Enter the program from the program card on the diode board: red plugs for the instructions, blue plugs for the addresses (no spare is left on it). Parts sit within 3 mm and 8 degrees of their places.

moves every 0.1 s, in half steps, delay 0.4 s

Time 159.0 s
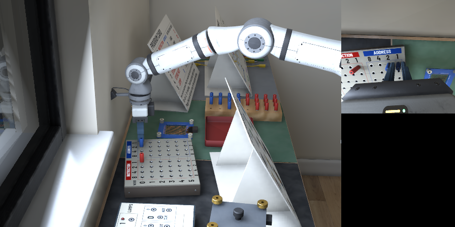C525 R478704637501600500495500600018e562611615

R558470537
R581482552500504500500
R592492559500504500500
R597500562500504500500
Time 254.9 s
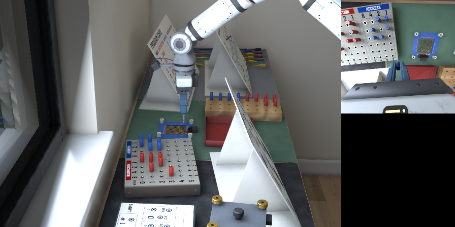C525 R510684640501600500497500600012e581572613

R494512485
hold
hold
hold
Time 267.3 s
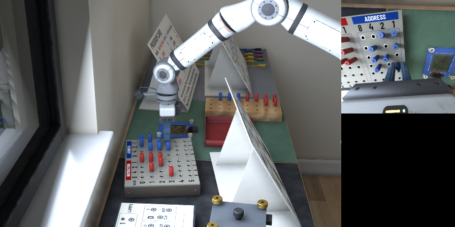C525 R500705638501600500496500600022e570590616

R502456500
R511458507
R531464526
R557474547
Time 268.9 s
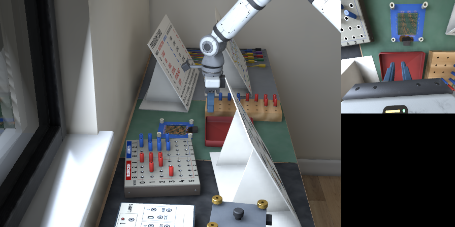C525 R541694671500600500502500600018e595568634

R594500575500504498500
R596502576500506498500
R596504574500506498500
R591506569500506500500
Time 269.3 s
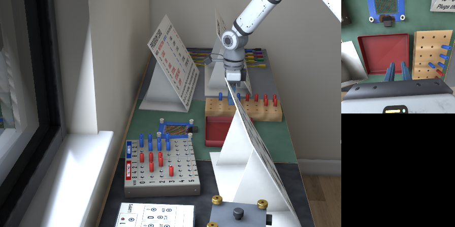C525 R561694686500600500505500600018e606565643

R579512562
R563518550502502500500
R540524533502502498500
R522522519
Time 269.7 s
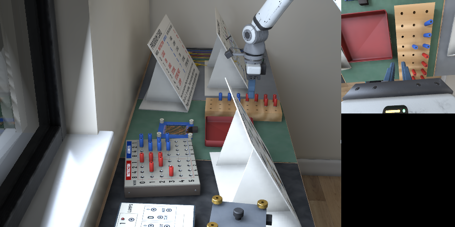C525 R580694701500600499509501600018e616566651

hold
R502502502
hold
hold
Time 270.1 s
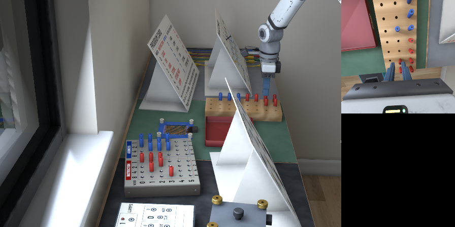C525 R591698709500600500510500599018e620568656

R500508500
R500518500
R500528500
R500530500
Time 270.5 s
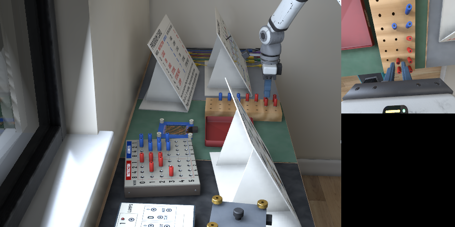C525 R592699710500600500511500599018e620569657

R500526500
R500520500
R500512500
hold
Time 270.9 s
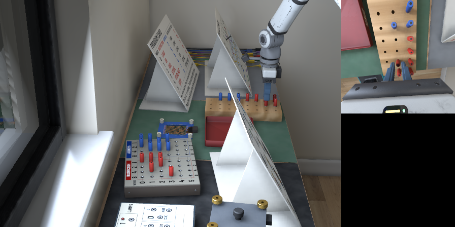C525 R592704710500600500511500599018e619572659

hold
hold
R500498500500500500482
hold
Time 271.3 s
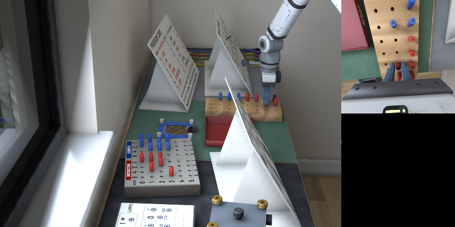C525 R592707710500600500511500599018e618574660

hold
hold
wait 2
R500488500
R500466500
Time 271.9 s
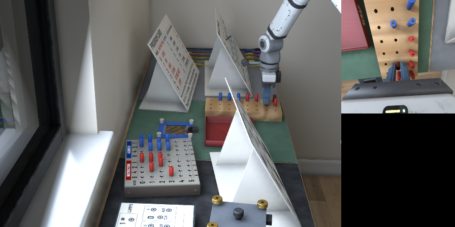C525 R592707710500600500511500599012e618574660

R500438500
R500418498
R487416486500504500500
R464426466498508500500
R438448442498512500500
R420468428500512500500
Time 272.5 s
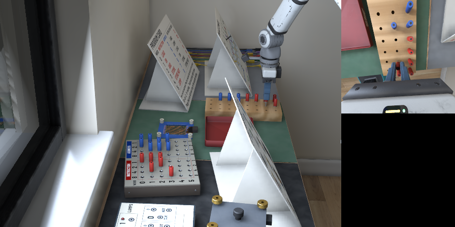C525 R592700710500600500511500599012e620570658

R413482419500514500500
R411488419500514502500
R413488419498514502500
R413490417498514502500
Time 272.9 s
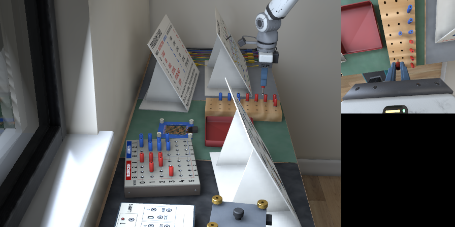C525 R583685702500600500517500599012e618560646

R413490417498514500500
R413490417500514500500
R413488419500514500500
R413488419500514502500
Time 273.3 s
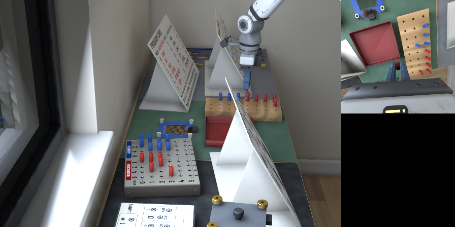C525 R567682688500600500525500597012e612558639

R415490416498512502500
R422492410
R431492403500500500500
R441492399500492502500
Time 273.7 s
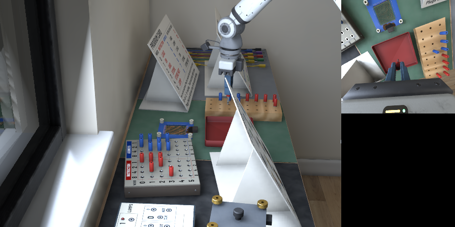C525 R549680672501600500535499594012e603558630

R450494391500484502500
R456496390498480500500
R459498388498478500500
R459502388498478500500
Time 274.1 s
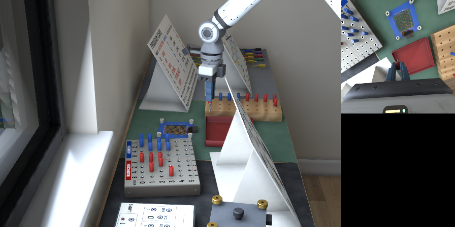C525 R532678651501600501539499592012e595559618

R461508387500478500500
R463512387500478500500
R463518387500476502500
R465522389498476502500
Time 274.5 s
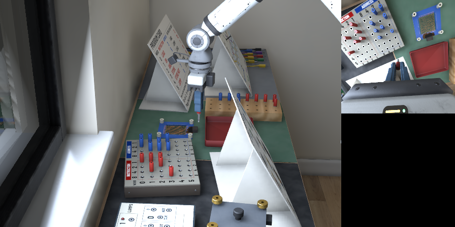C525 R522678629500600500526500597012e590559607

R470526396498478500500
R472528408500482500500
R480526429500486500500
R487524452500490500500
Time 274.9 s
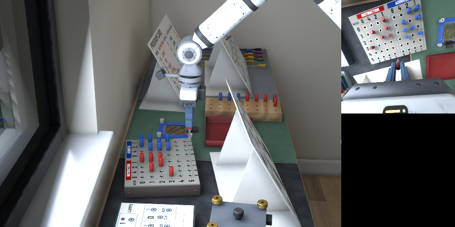C525 R515680609500600500512499599012e586561598

R495516475498494500500
R497508492
hold
hold
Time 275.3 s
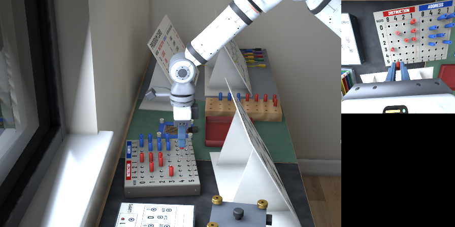C525 R509686589501600500498500600012e580567588

hold
R504524500
R504546502
R504554502
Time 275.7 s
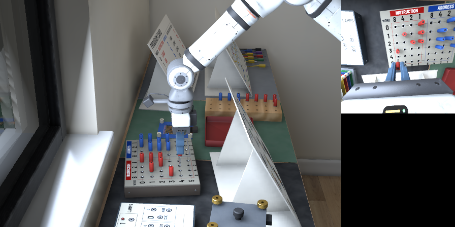C525 R509688587501600500496500600012e579568588

R500542500
R502538500
R500540500
R500538500
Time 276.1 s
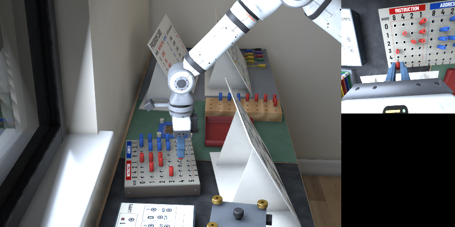C525 R509694587501600500496500600012e577572588

R500530500
R500516500502500502500
hold
hold
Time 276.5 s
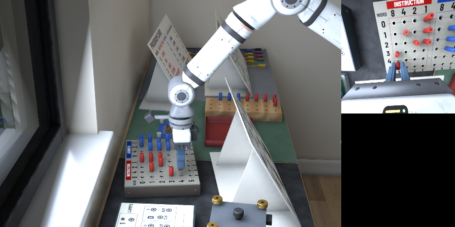C525 R510701587501600500496500600012e574575588

hold
R500500500
hold
hold
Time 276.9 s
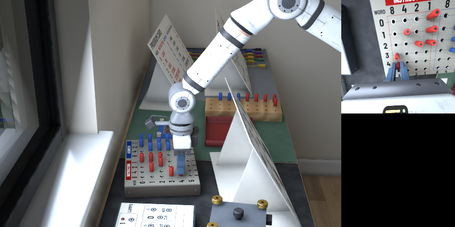C525 R510705587500600500496500600012e573577588

hold
R500500500500500500510
R500500500500500500506
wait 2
R500494500
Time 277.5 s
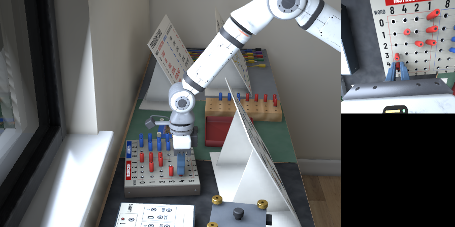C525 R510705587500600500496500600012e573577588

R500480500
R500464500
R502454500
R501452510
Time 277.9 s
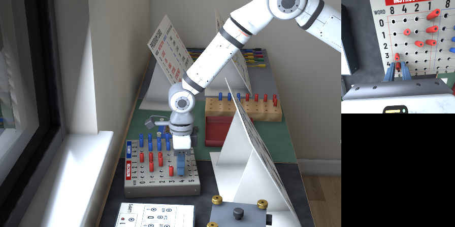C525 R509705587500600500496500600018e573577588

R498448532500506500500
R499446556500510500500
R507444581498514500500
R515450594500516500500
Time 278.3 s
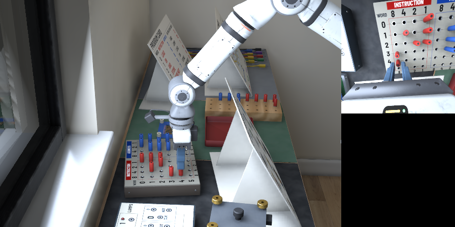C525 R509698587500600500496500600018e576572588

R524454604500516498500
R530464602500514498500
R536470605500514500500
R540476605500514500500
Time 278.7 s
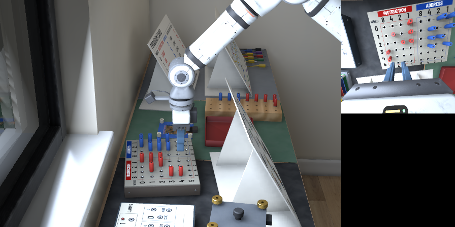C525 R510687600500600500503500600018e582566596

R544482606502512500500
R544490604502512500500
R544500604502512500500
R544508604500512498500
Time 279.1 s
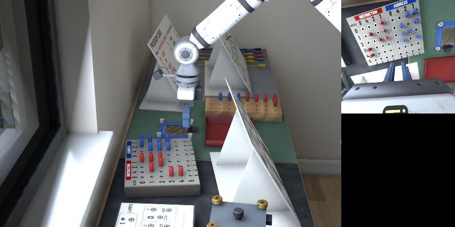C525 R516680621500600499514501599018e588561606

R544514606500508498500
R546518602500506500500
R555520599
R559520596502498500500
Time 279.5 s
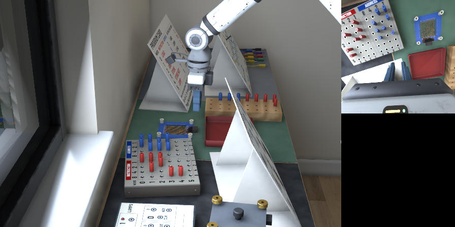C525 R526678642500600500522500597018e593560616

R562520594502494500500
R562520594502494498500
R564520594500494498500
R564522594500492500500
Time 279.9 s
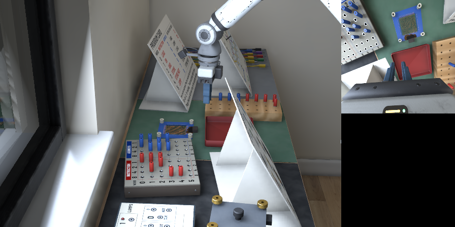C525 R536682662500600499526501597018e597562627

R564522592500492500500
R564522592502494500500
R562520594502494500500
R562520594502494500500
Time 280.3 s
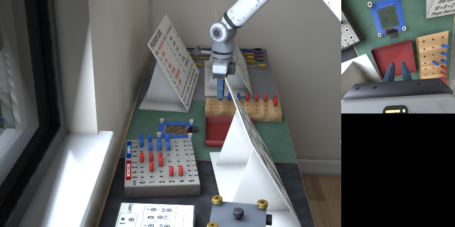C525 R549686681500600499521501598018e602565638

R562522594500494500500
R560524590500494498500
R553526579502494498500
R541526561502494500500
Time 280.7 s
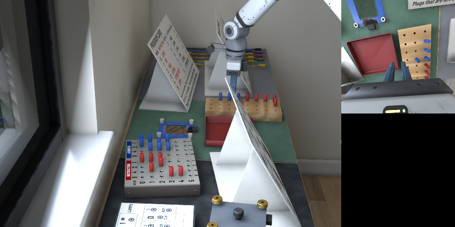C525 R560690698500600500517500599018e606568646

R528524539
R515518524
hold
hold
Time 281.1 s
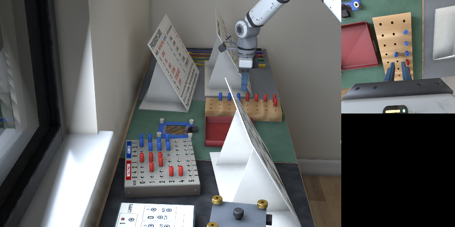C525 R572695716500600500512500599018e611575657

R500498500
R500500500
R500504500
R498512500
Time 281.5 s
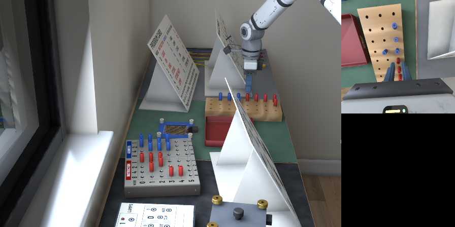C525 R576699722500600500511500599018e613579661

R498522500
R500530500
R500532500
R500524500
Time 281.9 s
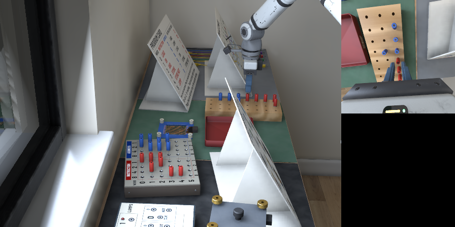C525 R576699722500600500511500599018e613579661

R500516500
R500508500
hold
hold
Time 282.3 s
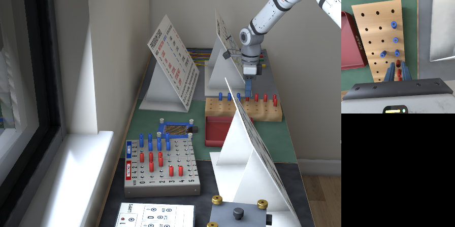C525 R576704722500600500511500599018e612582663

R500500500500500500482
hold
hold
hold
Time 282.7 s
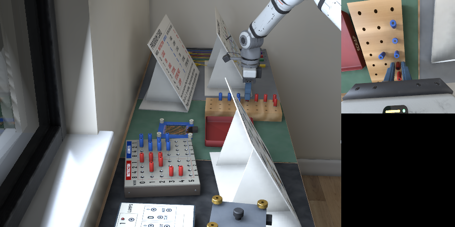C525 R576707722500600500511500599018e611584664

R500498500
R500480500
R500456498
R502430498
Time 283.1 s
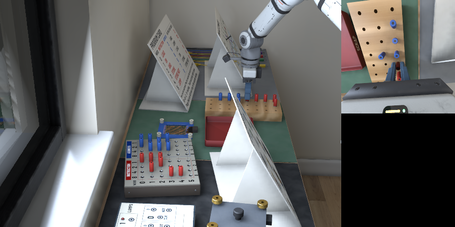C525 R576707722500600500511500599012e611584664

R500416498
R486418478
R465434452
R448456427
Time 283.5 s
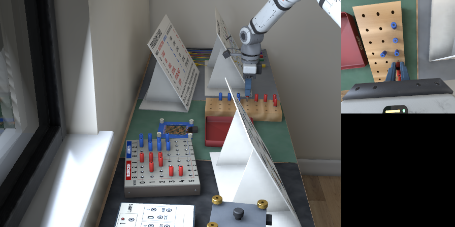C525 R576701721500600500511500599012e612581662

R442472415
R438484408498502500500
R436488406
R434490408
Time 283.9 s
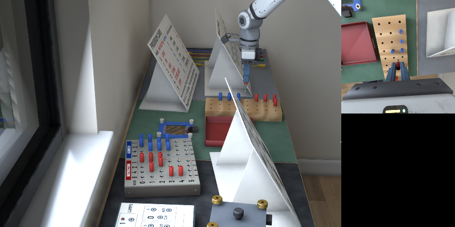C525 R570685713500600500511500599012e612569653

R434490408
R436492406
R436490406500502500500
R436490408
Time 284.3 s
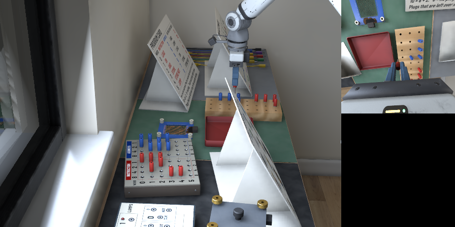C525 R559683697500600500512500599012e608565645

R436490408
R436492406
R436490406
R441490404498498502500
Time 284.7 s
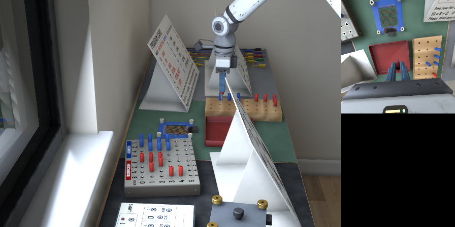C525 R544681676500600501513499599012e600562632

R443492403498496502500
R447494401500492500500
R449496399500490500500
R452502398500490500500
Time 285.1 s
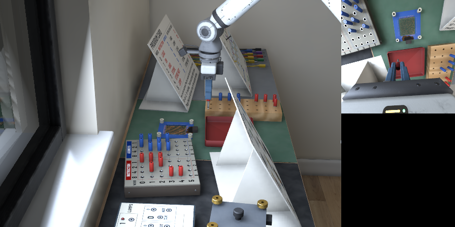C525 R531679657500600500512500599012e595561622

R454508398498490500500
R456516396498490500500
R458524398498488502500
R464528409500490502500
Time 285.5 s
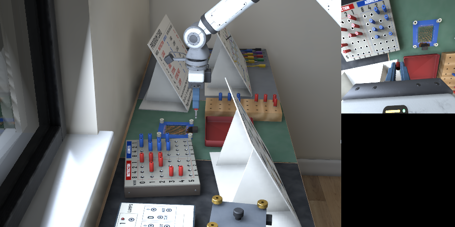C525 R521678639500600501507499600012e591561615

R471530422500492500500
R478528445500494500500
R486524466
R494514485
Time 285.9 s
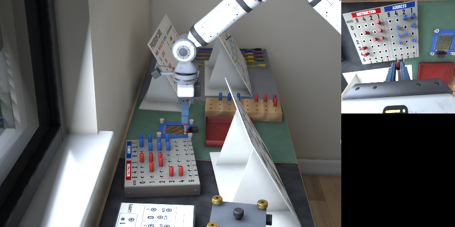C525 R512683616500600500499500600012e583565603

R498506496
hold
R502500500
hold
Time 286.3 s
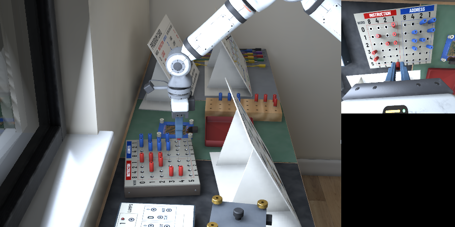C525 R508687608500600500496500600012e580569599

hold
R500524500
R500548498
R500554498
R500542500
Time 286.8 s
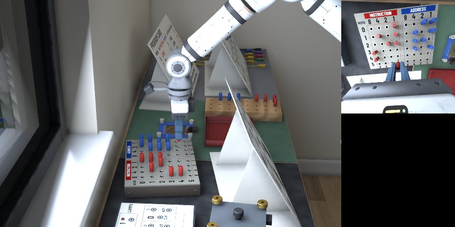C525 R508688608500600500496500600012e579569599

R500538500
R500542500
R500538500
R500528500
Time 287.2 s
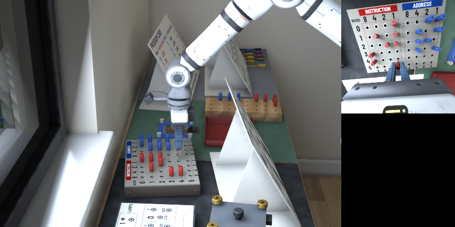C525 R508697608500600500496500600012e576574599

R500514500
R500506500
hold
hold
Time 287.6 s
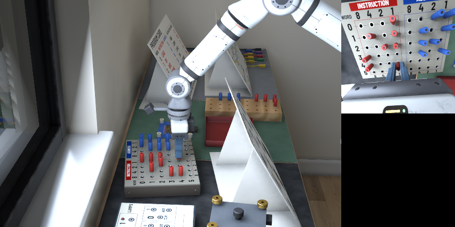C525 R509705608500600500496500600012e573579599

R500500500
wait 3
R500500500500500500510
R500500500500500500506
hold
hold
R500494500
R500478500
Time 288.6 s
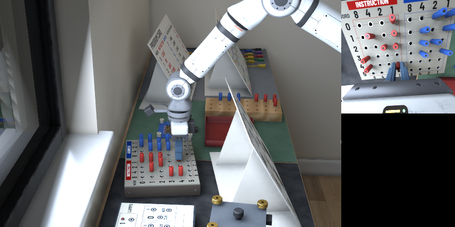C525 R508705608500600500496500600013e573579599

R502464500
R502454500
R501456512500496500500
R496458538500486500500
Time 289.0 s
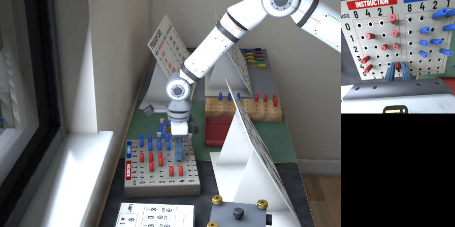C525 R508705608500600500496500600018e573579599

R496468570500476500500
R497478596500468500500
R505488609500466500500
R515494613500470500500
